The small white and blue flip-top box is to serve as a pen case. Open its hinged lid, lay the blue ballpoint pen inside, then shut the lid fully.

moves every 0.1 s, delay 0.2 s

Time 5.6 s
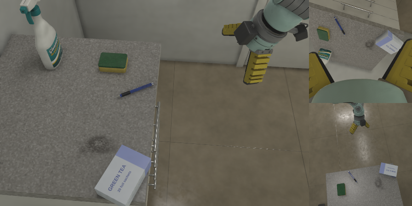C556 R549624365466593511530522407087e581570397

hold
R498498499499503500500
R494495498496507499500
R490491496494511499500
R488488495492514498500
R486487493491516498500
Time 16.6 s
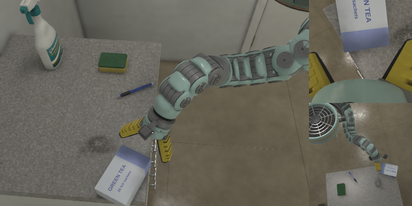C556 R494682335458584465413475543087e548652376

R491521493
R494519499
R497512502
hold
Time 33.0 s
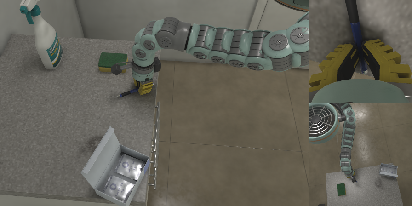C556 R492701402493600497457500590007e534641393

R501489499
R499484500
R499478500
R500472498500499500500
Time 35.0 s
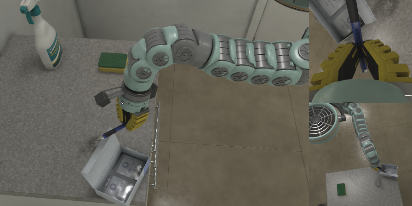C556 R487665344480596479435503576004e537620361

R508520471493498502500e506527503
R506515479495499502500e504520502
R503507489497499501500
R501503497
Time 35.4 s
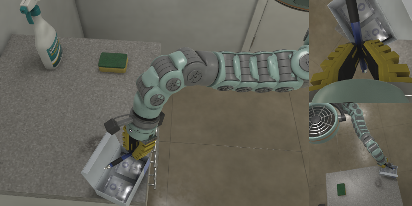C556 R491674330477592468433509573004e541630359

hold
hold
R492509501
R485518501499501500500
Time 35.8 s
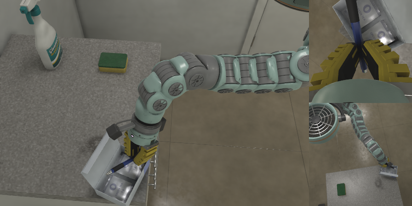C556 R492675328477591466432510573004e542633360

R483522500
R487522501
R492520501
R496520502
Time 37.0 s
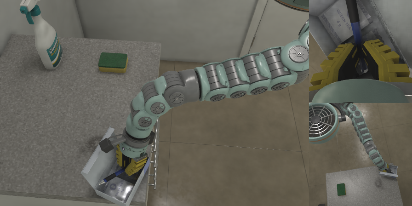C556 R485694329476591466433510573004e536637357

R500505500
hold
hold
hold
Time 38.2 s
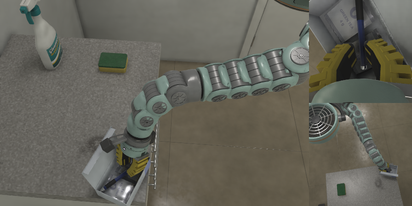C556 R486691328476591466432509573015e537637357

R515487490507491508540
R514486488507490509540
R511487491507490509540
R506487494506491509540
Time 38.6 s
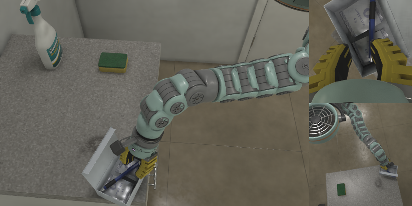C556 R491684325470591470425497567035e543639357

R502487496505492508539
R499487498505493507500
R497487498505494506500
R497487499505494507500
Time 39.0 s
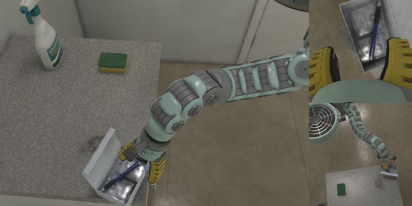C556 R493679323463589473419483556069e546641358

R497487499505494507500
R497488500505493507500
R497488498505493506500
R497488499504494506500
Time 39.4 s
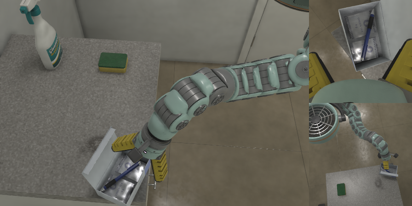C556 R492673322457587476417471547087e547639358

R498490499503495505500
R499494500502497503500
hold
hold
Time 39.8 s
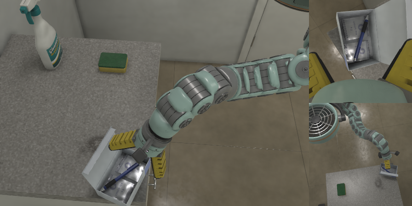C556 R491669322452585477416463539087e547638357

hold
R487502505
R475503511
R467503515
R467504516
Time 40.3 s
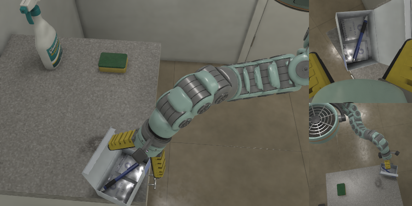C556 R489669323452585477416462538087e547637356

R473505513
R481506510
R492511505
R500517501
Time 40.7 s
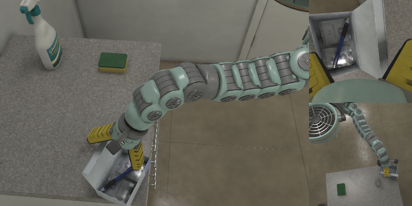C556 R477671328452585477415463538087e541631353

R509513496500500499500
R515506492
R523500488499501498500
R532501484498500496500
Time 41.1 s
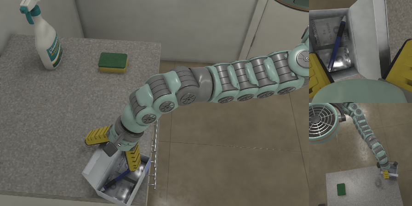C556 R476676329453585477415463538087e540633353

R536507482498500495500
R536514483498500495500
R533522484497500494500
R529527485497500493500
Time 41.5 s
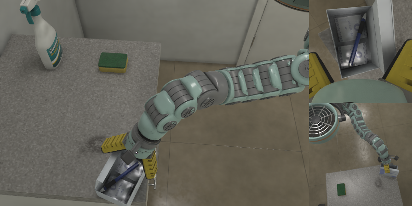C556 R488677323455586476414467539087e546639355

R521527488497500494500
R513524491498500495500
R507520496499500496500
R504515497499500497500
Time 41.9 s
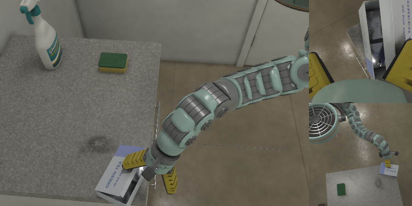C556 R499686317462588472412475540087e551646357

R502508498
hold
hold
hold
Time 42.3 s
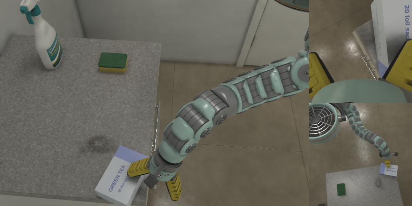C556 R502693315466590471411479540087e551649356

hold
R502491502
R505481504
R506471505
R507467505
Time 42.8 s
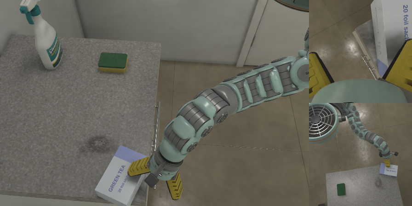C556 R502690316466589471411479540087e551649357

R505465504
R504468504
R503474503
R502480502
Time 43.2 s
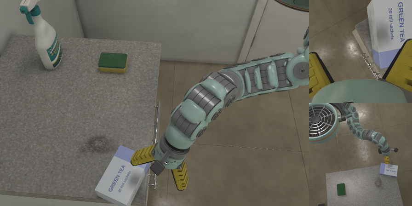C556 R505677318465589471411479540087e550643361

R501490501
R501497501
hold
R500500500
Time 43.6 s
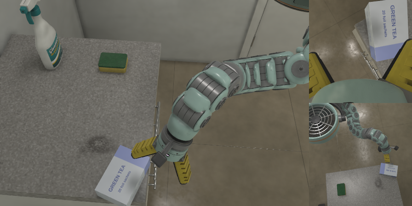C556 R505670318466589471411479541087e548638362

hold
hold
hold
hold
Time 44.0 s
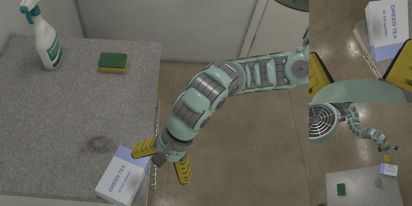C556 R506670318466590471411479541087e548638362

hold
hold
hold
hold
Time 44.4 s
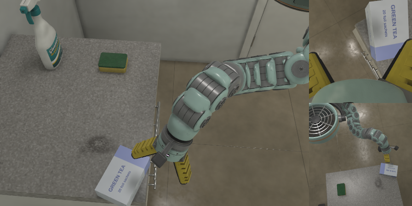C556 R506670318466590471411479540087e548638362

hold
hold
hold
hold
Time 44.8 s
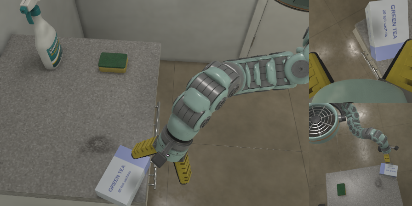C556 R506670318466590471411479540087e548638362

done
